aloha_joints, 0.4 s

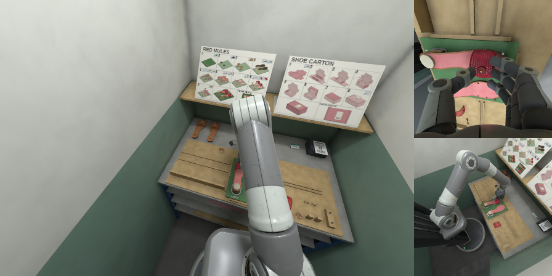R joints -21 53 -25 93 10 60 -22, 596 28 888, -19 0 -98, 97 -18 -19, 31, tips 0 -28 175, 30 22 177, 0 27 178, -30 22 177. Torso joints 842. Base. Camera 20 169 1711, 67 10 -73, 15 -99 0
[-0.363, 0.918, -0.436, 1.630, 0.181, 1.050, -0.387, 0.21, 0.000, -0.028, 0.175, 0.030, 0.022, 0.177, 0.000, 0.027, 0.178, -0.030, 0.022, 0.177, 0.842, 0.000, 0.000, 0.000]

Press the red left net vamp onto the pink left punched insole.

[-0.366, 0.917, -0.435, 1.640, 0.190, 1.034, -0.382, 0.32, 0.000, -0.038, 0.176, 0.030, 0.033, 0.178, 0.000, 0.034, 0.178, -0.030, 0.033, 0.178, 0.843, 0.000, 0.000, 0.000]
